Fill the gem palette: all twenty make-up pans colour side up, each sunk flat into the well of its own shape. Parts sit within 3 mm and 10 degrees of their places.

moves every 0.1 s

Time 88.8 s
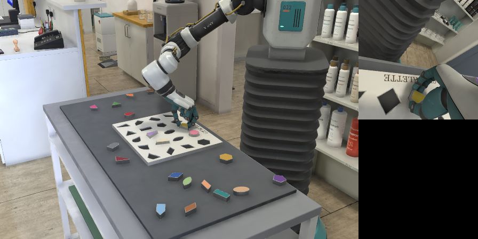C524 R509646568500600500600500496023t516528624i524565625m507567626r490543556l478542551e502591642

R501491500t500497500i500504500m500504500
R502486499500501500500t500497500r500499501l500500501
R505485495500503500500r500498504
R508485488500506500500t500494500i500506500m500505500r500499503l501498505
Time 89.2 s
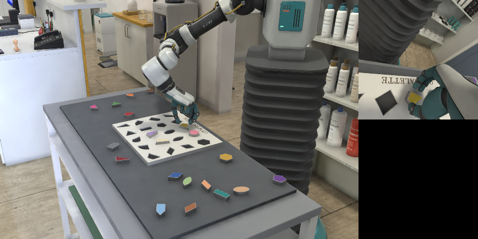C524 R510642567500600500600500494030t516525624i524569625m507571626r490542557l478542552e500587642

R514488476500512500500t500490500i500510500m500509500r500499506l500499503
R520490465500517500500r500499505l500499502
R527493454500523500500r499500504l501498503
R532494446500527500500r500500502
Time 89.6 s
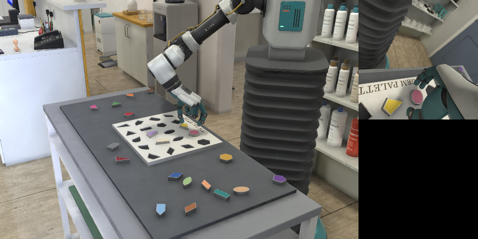C524 R516638555501600500596499473048t515515624i524579625m507579626r490541563l478539556e506597635

R534494442499530500500r500500502l501499503
R535493441499531501500
R534495442500530501500r500499501
R534498442500530501500l500501501
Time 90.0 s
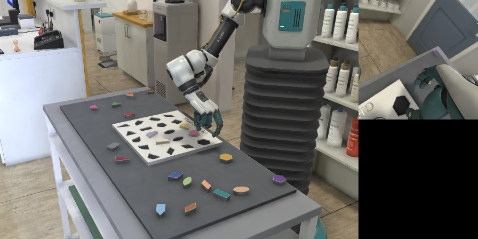C524 R530636531501600500577499436049t516515624i524579625m507579626r490540565l479538559e529614616

R530501448500527501500r500500501
R526503457499523501500
R519506469499517501500
R513508479499511501500
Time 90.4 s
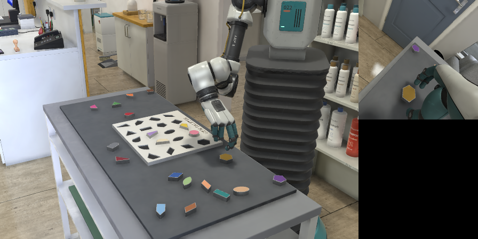C524 R540638513501600500553499415049t516515624i524579625m507579626r490540566l479539559e552618601

R507509490500506501500
R503508497
R501506501
hold
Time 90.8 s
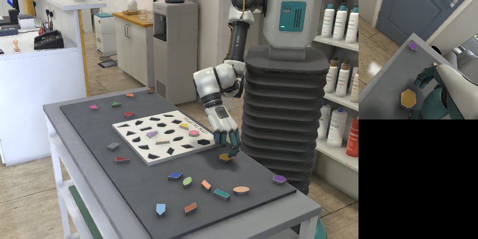C524 R541641510500600500548500412049t516515624i524579625m507579626r490540566l479539559e556618599

hold
R501498500
hold
R501501501
R502506502
